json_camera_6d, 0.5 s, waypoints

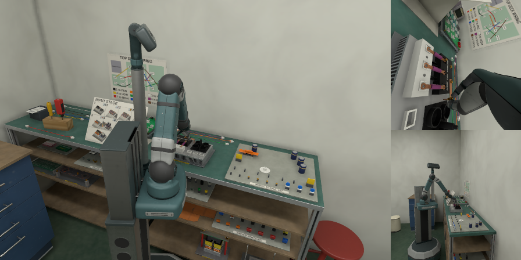R -39 48 1547, 41 67 61, -37 -49 79, 0, tips 15 36 124, 16 58 126, 7 43 71. Base. Camera 867, 4 -89 -45
{"arm": {"position": [-0.039, 0.048, 1.547], "rotation": [-0.831, 0.554, -0.048, -0.372, -0.491, 0.788], "gripper": 0.000, "thumb": [0.015, 0.036, 0.124], "index": [0.016, 0.058, 0.126], "middle": [0.007, 0.043, 0.071]}, "base": [0.000, 0.000, 0.000]}

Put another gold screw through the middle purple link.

{"arm": {"position": [-0.104, 0.043, 1.592], "rotation": [-0.792, 0.595, -0.136, -0.482, -0.474, 0.737], "gripper": 0.000, "thumb": [0.016, 0.040, 0.124], "index": [0.017, 0.056, 0.125], "middle": [0.006, 0.043, 0.071]}, "base": [0.000, 0.000, 0.000]}
